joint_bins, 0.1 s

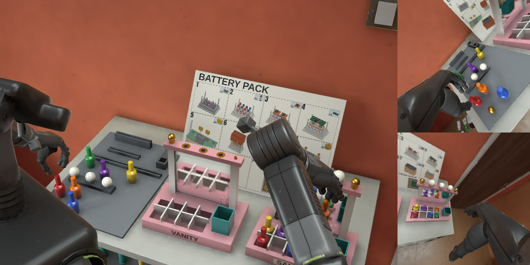R joints 106 63 -73 117 -107 98 -116, 456 -291 344, 0 0 -100, 97 -26 0, 96, tips 15 -12 123, 21 106 124, 4 106 125, -13 107 122, -28 104 102. L joints 92 110 -103 135 57 -47 40, 316 413 122, 1 -1 -100, -100 -4 -1, 27, tips 15 -26 125, 23 -68 126, 6 -68 125, -10 -40 66, -22 -39 60. Torso joints 263. Camera -201 -626 1039, 59 55 -59, 68 -73 -1

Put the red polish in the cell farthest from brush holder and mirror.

128 128 128 128 128 128 128 255 128 128 128 128 128 128 128 128 128 128 128 128 128 128 128 128 128 128 127 127 129 128 72 128 128 128 128 128 128 128 128 128 128 128 128 128 128 128 128
